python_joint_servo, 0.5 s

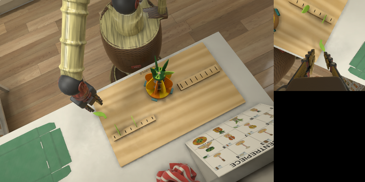R joints 25 3 30 99 0 49 -72, 486 -210 117, -1 1 -100, 73 -68 -1, 35. Torso joints 138. Camera 780 29 1028, -34 -4 -94, 12 99 -8
arm.servo_j([0.437, 0.048, 0.515, 1.734, 0.006, 0.853, -1.265])
arm.gripper.move(0.035)
torso.move(0.138)

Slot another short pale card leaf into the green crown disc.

arm.servo_j([0.425, 0.125, 0.560, 1.705, 0.003, 0.751, -1.781])
